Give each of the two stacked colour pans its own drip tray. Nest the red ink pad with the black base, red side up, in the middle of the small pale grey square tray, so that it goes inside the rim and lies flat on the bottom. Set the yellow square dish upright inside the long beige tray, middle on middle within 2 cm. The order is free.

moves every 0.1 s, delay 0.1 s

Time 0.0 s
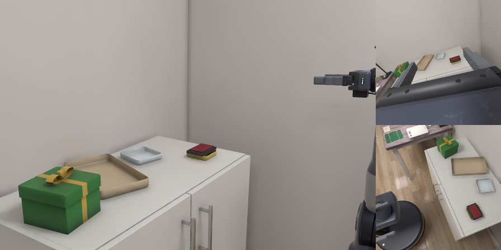C516 R592545531414507551551507585110e599521431

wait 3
R500501500e501494501
Re502490503
Re502487503
R500501501e503487504
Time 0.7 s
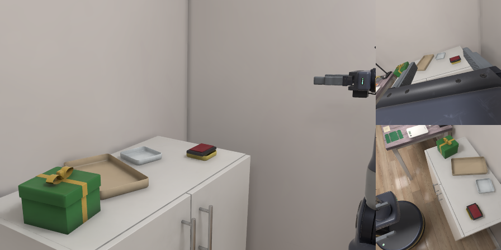C516 R592545531414507551551507585110e599519432

Re503484505
Re503482505
Re504480506
Re505479508
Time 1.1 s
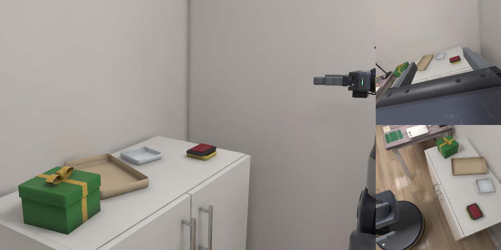C516 R592546531414507551552508585110e600512434

Re506478509
Re506477510
Re507477511
Re507477511
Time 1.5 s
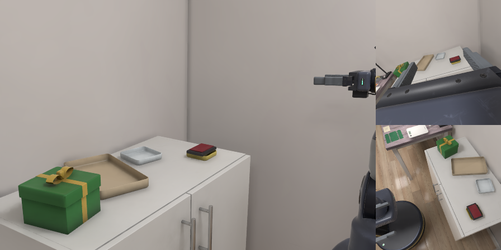C516 R592546531414507551551507585110e603503437

Re508478512
R500500501e508478513
Re509478513
Re509478514
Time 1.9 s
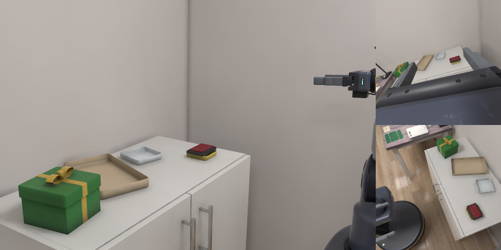C516 R592546531414507551551508585110e607490444

Re509480514
Re508483512
R500499500e507486511
Re506488509
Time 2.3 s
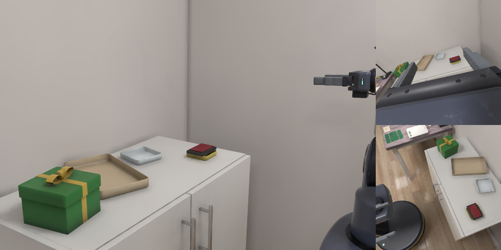C516 R592546531414507551551508585110e610483450

Re505490508
hold
Re502496504
R500499500
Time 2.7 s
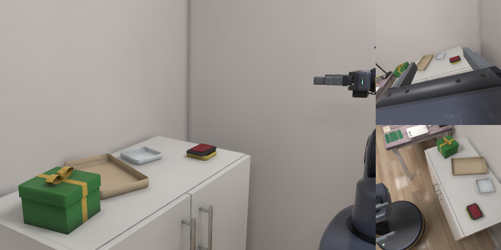C516 R592546531414507551551508585110e612480452

hold
hold
hold
R496502503501499497500
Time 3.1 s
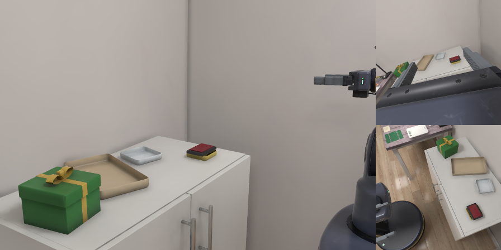C516 R592545531414507551551508585110e612479453

R491506506502497493500
R485509510503495489500
R481512513503494486496
R479514514503494484500
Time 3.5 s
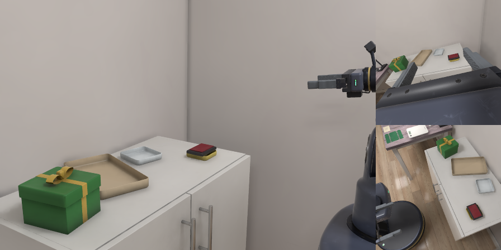C516 R586549535413518546546497589107e612479454

R479514514504494483500
R479514514504493483500
R479515515504493483500
R479514515504494483500
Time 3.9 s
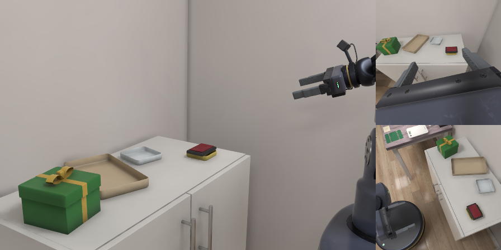C516 R576556541416537538533481592106e611479456

R480514515505494483496
R480514515504493483500
R480514515504493483500
R480513514504494483500
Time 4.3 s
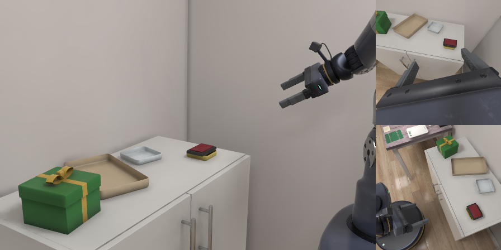C516 R567562548424556533517467593102e610480460

R481513514504494483500
R481514515504493483500
R481514516504493483496
R482513515504494483500
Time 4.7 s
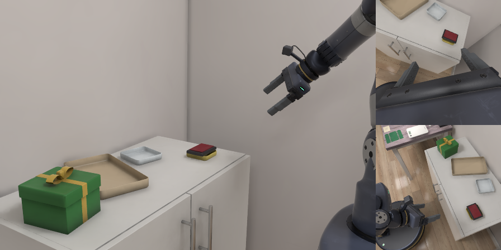C516 R560568553435570530500460592101e608480464

R482512515505494484500
R481512516505493484500
R482513516504493483497
R482513515504494483500
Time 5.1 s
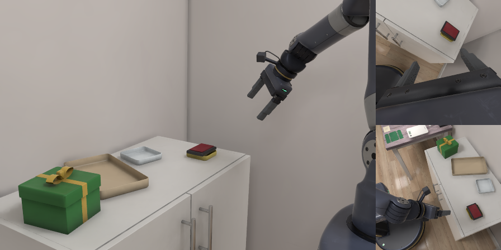C516 R551574560451582530480457588095e603482472

R482512515504494484500
R482511515504493484500
R482512516504493483497
R482512516504493483500
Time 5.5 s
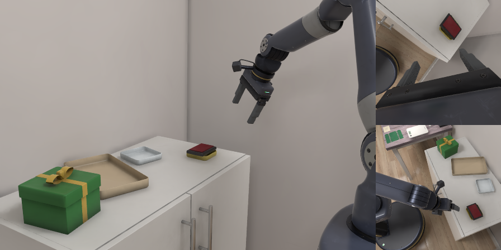C516 R542580568473591531458460581092e592487483

R482511516505493483500
R482511516505493483500
R482511516504494483500
R482512517504494483500
